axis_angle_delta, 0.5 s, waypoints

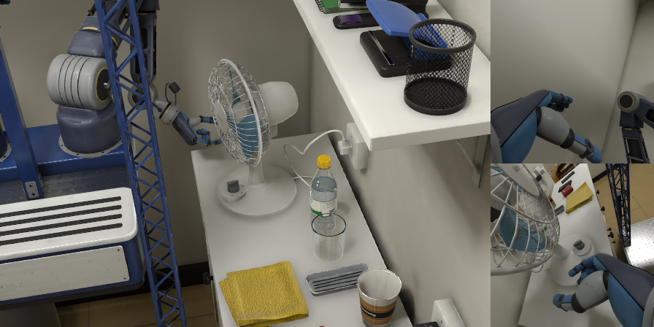R 334 -438 133, 10 -97 -24, -80 6 -59, 25, tips 12 14 104, 12 65 105, 5 37 62, -9 33 56. L 544 65 451, -19 -97 -15, -89 24 -40, 81, tips 13 10 103, 18 -89 104, 3 -89 105, -11 -90 102. Camera -1268 -312 1255, 79 -10 -61, -16 -98 -6

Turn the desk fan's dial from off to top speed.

right position: -11.9 2.7 -5.9; rotation: -0.01 0.95 0.30 35.3; gripper: 2.6; thumb: 0.0 -0.1 0.0; index: 0.0 0.2 0.0; middle: 0.0 0.0 0.0; ring: 0.0 0.0 0.0
left position: 0.0 0.0 0.0; rotation: -0.53 -0.50 -0.68 0.1
